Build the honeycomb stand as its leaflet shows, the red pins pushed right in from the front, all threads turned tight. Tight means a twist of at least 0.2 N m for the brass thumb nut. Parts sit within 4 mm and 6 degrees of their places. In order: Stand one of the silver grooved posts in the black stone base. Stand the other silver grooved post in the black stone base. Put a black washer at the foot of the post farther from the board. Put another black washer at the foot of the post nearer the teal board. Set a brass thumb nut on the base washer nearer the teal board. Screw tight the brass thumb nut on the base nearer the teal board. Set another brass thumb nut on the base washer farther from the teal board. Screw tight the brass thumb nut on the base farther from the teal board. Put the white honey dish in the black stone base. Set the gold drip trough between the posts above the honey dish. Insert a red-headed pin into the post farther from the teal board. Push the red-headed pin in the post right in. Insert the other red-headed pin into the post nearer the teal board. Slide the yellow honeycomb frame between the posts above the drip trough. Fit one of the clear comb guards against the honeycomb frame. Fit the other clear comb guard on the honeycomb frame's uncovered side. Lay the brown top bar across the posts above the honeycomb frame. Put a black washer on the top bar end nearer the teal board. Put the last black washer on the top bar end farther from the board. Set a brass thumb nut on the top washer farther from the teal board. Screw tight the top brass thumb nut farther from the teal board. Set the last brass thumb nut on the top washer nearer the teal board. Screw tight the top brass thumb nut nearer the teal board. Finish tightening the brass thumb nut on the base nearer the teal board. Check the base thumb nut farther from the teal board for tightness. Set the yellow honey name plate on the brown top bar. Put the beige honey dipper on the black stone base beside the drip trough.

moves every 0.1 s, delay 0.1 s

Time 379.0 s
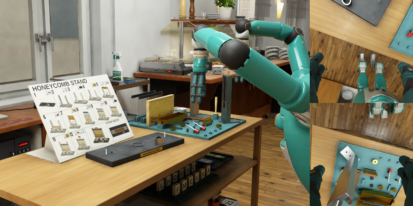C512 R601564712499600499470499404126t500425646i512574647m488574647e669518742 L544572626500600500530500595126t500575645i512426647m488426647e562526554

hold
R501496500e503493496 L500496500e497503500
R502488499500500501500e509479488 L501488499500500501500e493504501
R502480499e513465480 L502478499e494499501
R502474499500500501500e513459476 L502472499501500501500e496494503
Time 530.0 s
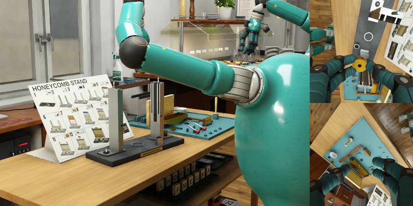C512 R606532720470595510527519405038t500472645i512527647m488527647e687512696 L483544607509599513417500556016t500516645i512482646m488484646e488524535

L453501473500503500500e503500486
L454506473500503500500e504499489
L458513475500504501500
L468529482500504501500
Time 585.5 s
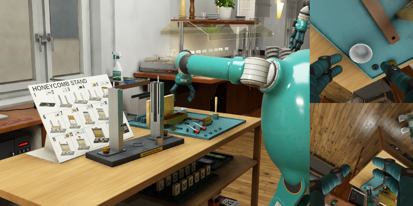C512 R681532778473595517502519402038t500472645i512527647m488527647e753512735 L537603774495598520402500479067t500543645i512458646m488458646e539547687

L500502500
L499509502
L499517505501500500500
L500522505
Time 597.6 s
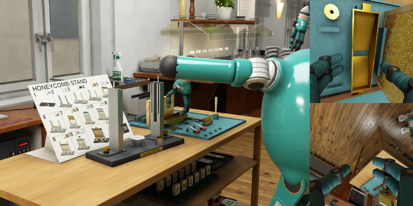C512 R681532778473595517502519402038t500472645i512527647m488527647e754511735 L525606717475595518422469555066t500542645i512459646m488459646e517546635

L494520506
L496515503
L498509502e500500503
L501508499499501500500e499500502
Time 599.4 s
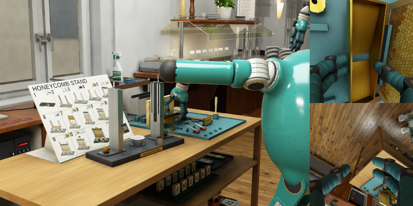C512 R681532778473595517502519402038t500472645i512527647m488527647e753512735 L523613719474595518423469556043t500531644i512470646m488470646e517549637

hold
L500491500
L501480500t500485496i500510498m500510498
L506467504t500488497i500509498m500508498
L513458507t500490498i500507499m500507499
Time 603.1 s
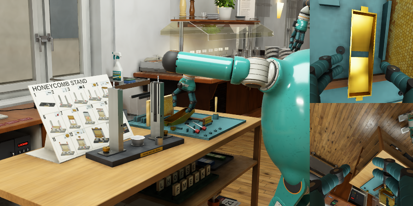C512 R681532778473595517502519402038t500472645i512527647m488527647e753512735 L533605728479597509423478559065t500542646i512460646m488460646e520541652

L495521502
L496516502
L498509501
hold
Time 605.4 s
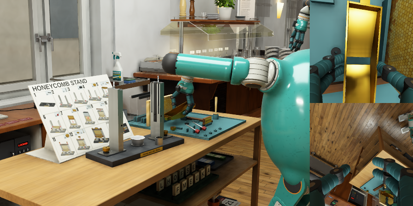C512 R681532778473595517502519402038t500472645i512527647m488527647e753512735 L532605729479597509423477559052t500534645i512466647m488464647e520542653

L518449507e507478512
L518449508e509477514
L518449508
L518450508
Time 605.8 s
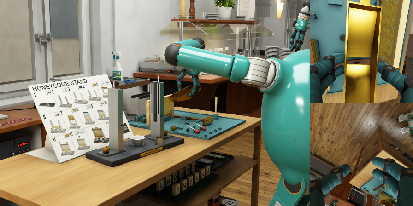C512 R681532778473595517502518402038t500472645i512527647m488527647e753512735 L540583733479597510423477560052t500534645i512466647m488464647e523533658

L518450508
L518450508e516469513
L519449508e520459509
L518451507e523457507
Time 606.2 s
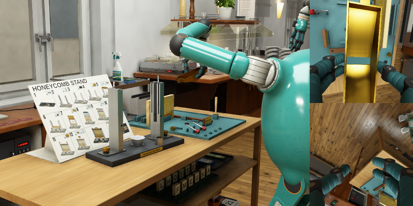C512 R681532778473595517502518402038t500472645i512527647m488527647e753512735 L547560736479597510423478560052t500534645i512466647m488464647e529522665

L517455507e524460504
L513464506e521469503
L508475504e515479501
L504488502e508489500
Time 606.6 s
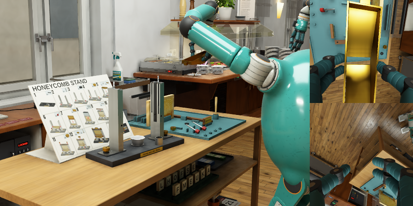C512 R681532778473595517502519402038t500472645i512527647m488527647e754511735 L555541739479597510423477560052t500534645i512466647m488464647e539505667

hold
hold
hold
hold
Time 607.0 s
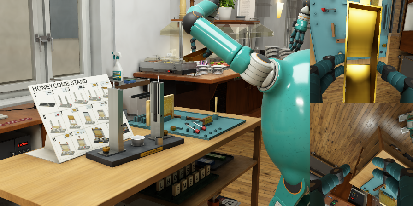C512 R681532778473595517502519402038t500472645i512527647m488527647e753512735 L555538740479597510423477560052t500534645i512466647m488464647e541502667

hold
B499501501
B497505502
B495511504
B492518507
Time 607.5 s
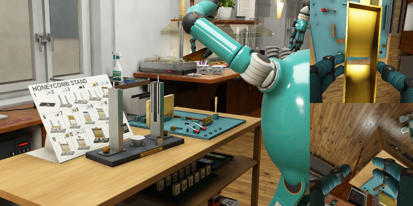C512 R681532778473595517502518402038t500472645i512527647m488527647e753512735 L555538739478597509423477559052t500534645i512466647m488464647e540503666

B489523509
B487527510
B485530512
B483532513
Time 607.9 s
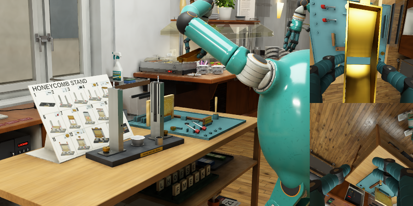C512 R669532769473595516505518402038t500472645i512527647m488527647e741512727 L544538726478597509421477557052t500534645i512466647m488464647e531503651

B483534513
B483535514
B483534514
B483532513
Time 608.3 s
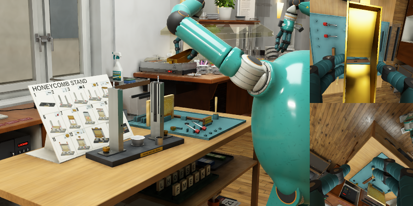C512 R653532755472595515509518402038t500472645i512527647m488527647e727512717 L531538708478597508419477554052t500534645i512466647m488464647e520503632

B485530512
B487527510
B489523509
B491518507
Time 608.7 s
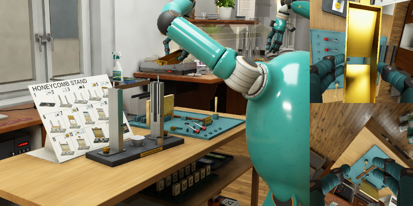C512 R641532744472595514513519403038t500472645i512527647m488527647e716512708 L520538692478597507417477551052t500534645i512466647m488464647e513503617

B494512505
B497506502
B499503501
B498505502
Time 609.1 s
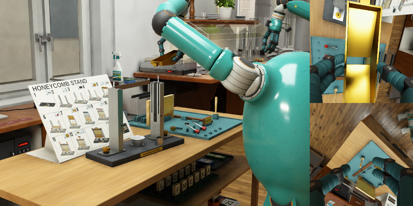C512 R636532739471595514514519403038t500472645i512527647m488527647e713512706 L516538686478597507416477550052t500534645i512466647m488464647e510503612

B496510505
B494516507
B492522508
B491527510
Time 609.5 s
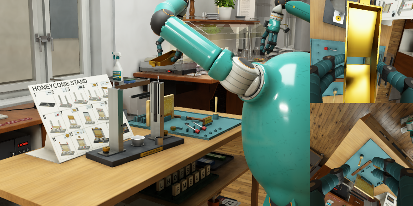C512 R631532736471595513515518403038t500472645i512527647m488527647e707512702 L512538680477597506416477548052t500534645i512466647m488464647e506503604

B490530512
B488532513
B487534513
B488535514
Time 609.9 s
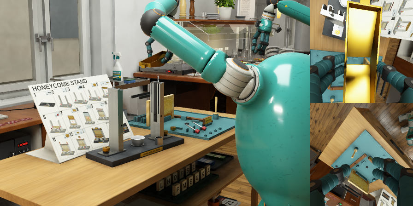C512 R617532724471595512519518404038t500472645i512527647m488527647e694512693 L500538665477597506414477545052t500534645i512466647m488464647e497503588

B488535514
B488534513
B489531512
B490528512
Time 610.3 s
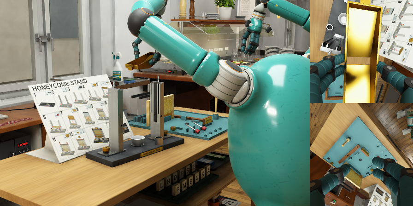C512 R602532711470595511523518404038t500472645i512527647m488527647e681512683 L488539646477597505412477542052t500534645i512466647m488464647e488503570

B491525510
B493520508
B495515506
B496510504
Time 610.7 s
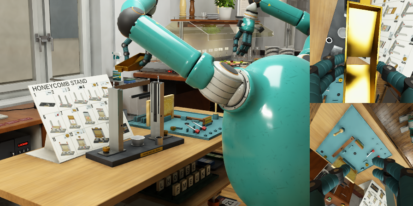C512 R593532701470595510526519405038t500472645i512527647m488527647e673512677 L480538633477597504411477539052t500534645i512466647m488464647e483503559

hold
hold
hold
hold
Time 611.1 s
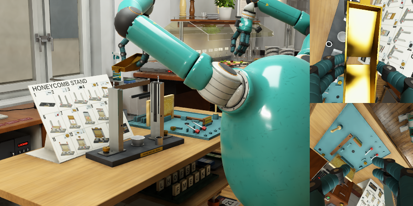C512 R592532700470595510526519405038t500472645i512527647m488527647e672512676 L479538631477597504411477539052t500534645i512466647m488464647e483503557

hold
hold
hold
hold
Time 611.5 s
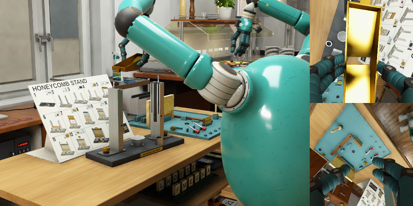C512 R592532700470595510526519405038t500472645i512527647m488527647e672512676 L479538631477597504411477539052t500534645i512466647m488464647e483503557

L499511499495509503500
L496522498490518505500
L496525498489520506500
L497521498491517505500
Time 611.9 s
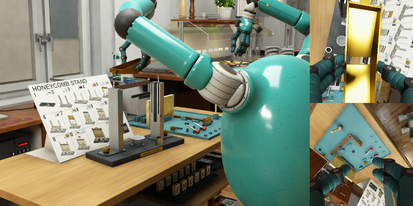C512 R592532700470595510526518405038t500472645i512527647m488527647e672512676 L478545631472596499420478556052t500534645i512466647m488464647e482505559

L499512498494510503500
hold
L500499500
hold
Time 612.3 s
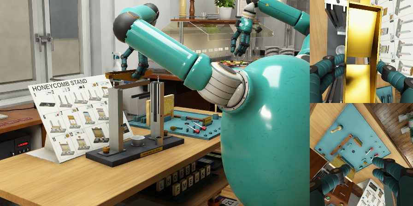C512 R592532700470595510526519405038t500472645i512527647m488527647e672512676 L478549630468595496429479567052t500534645i512466647m488464647e481506560

hold
hold
L507498493e502493493
L514499486499500499500e504487487
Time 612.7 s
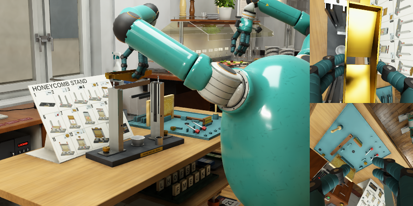C512 R592532700470595510526518405038t500472645i512527647m488527647e672512676 L478550630469595496428479567051t500534645i512466647m488465647e482505558

L517500483498500499500
L516502483498500499500
L511506489
L505509495499499499500
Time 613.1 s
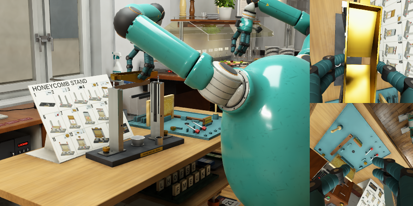C512 R592532700470595510526518405038t500472645i512527647m488527647e672512676 L484550623469595494428481567051t500534645i512466647m488464647e482503555

L501508498
hold
L501500500
hold
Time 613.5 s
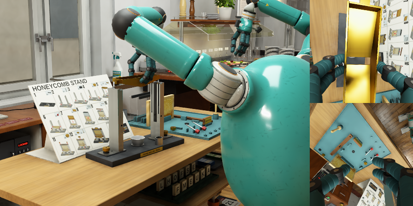C512 R592532700470595510526518405038t500472645i512527647m488527647e672512676 L485553622470595493428482567051t500534645i512466647m488464647e481504554

hold
hold
L500501501499501501500
L500503501497502503500
L501503501497501503500
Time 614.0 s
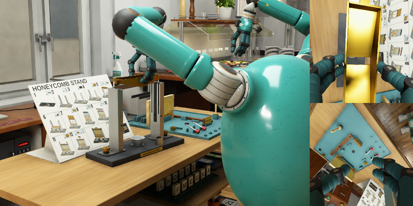C512 R592532700470595510526519405038t500472645i512527647m488527647e672512676 L485554622469595492428482568051t500534645i512466647m488464647e482504555

L501503501498500502500
L500503500
L500504500499500501500
L500505500
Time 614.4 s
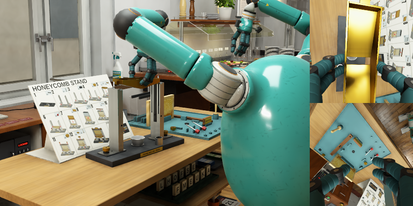C512 R592532700470595510526518405038t500472645i512527647m488527647e672512676 L485555622467594490429482568051t500534645i512466647m488464647e482504557

L501505500
L501503500
L501501501
hold
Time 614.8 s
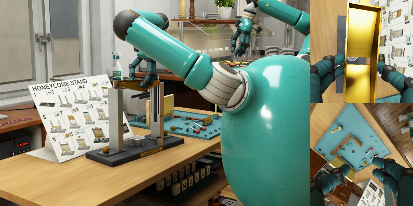C512 R592532700470595510526518405038t500472645i512527647m488527647e672512676 L485558622466593489429482569051t500534645i512466647m488464647e482505557

L501499501501500499500
L501501500502500498500
L501502500503500498500
L501503500503500497500
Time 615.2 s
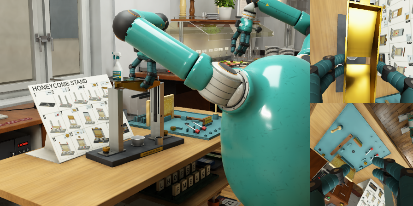C512 R592532700470595510526519405038t500472645i512527647m488527647e672512676 L486558623468594491429482568051t500534645i512466647m488464647e481505556

L500504500503500497500
L500506500
L500507500
L499508500
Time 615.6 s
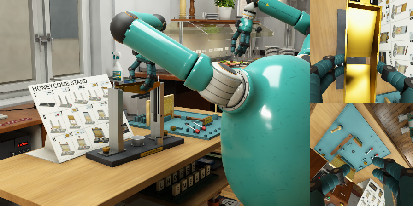C512 R592532700470595510526519405038t500472645i512527647m488527647e672512676 L486560622471595494428482567051t500534645i512466647m488465647e480507554

L499508500
hold
L500501500
hold
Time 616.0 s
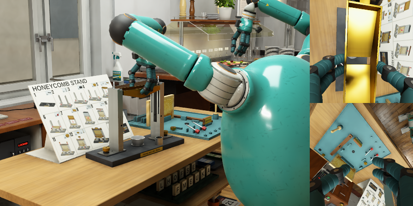C512 R592532700470595510526518405038t500472645i512527647m488527647e672512676 L485564622471595494428482567052t500534645i512465647m488464647e479508554

hold
L500509500
L500519500
L500527500
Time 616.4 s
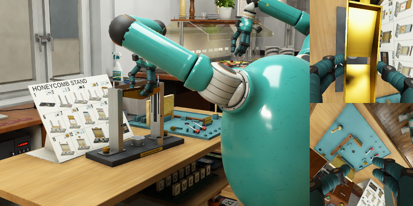C512 R592532700470595510526519405038t500472645i512527647m488527647e672512676 L485568622471595494428482567052t500534645i512466647m488464647e478510555

L500529501e497507503
L500531501
L500530500
L499531500
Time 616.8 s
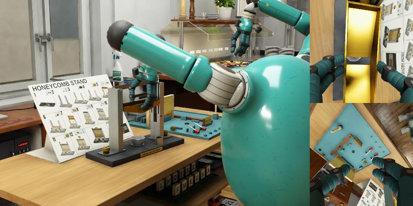C512 R592532700470595510526518405038t500472645i512527647m488527647e672512676 L486580622471595494428482567051t500534645i512465647m488464647e477513556

L499530500
L500526501
L500521501
L500515501
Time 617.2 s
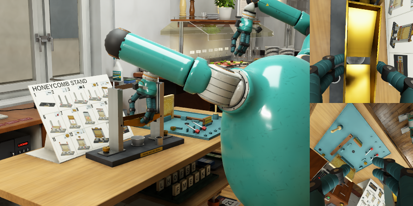C512 R592532700470595510526519405038t500472645i512527647m488527647e672512676 L486594622471595494429482568051t500533645i512465647m488464647e475519558

L500510500
hold
hold
L500499500
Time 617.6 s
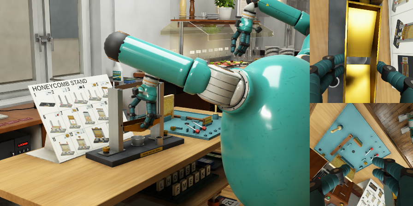C512 R592532700470595510526519405038t500472645i512527647m488527647e672512676 L486597622471595494428482568051t500533645i512465647m488464647e474521559

hold
L500500500t500485497i500514498m500513498
Lt500495499i500505499m500505499
Lt500501500i500499500m500499500
Lt500502500i500498500m500498500
Lt500503500i500497500m500497500
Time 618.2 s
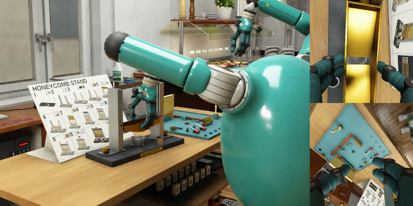C512 R592532700470595510526519405038t500472645i512527647m488527647e672512676 L485597622471595494428482568055t500535645i512464647m488463647e474521559

Lt500504500i500496500m500496500
Lt500506500i500495500m500495500
Li500497500m500498500
hold
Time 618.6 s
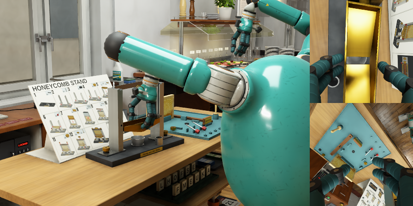C512 R592532700470595510526518405038t500472645i512527647m488527647e672512676 L485597622471595494429482568062t500539645i512461647m488459647e474521559

hold
hold
hold
L500488500
L503477500500499500500t500496500i500504500m500504500
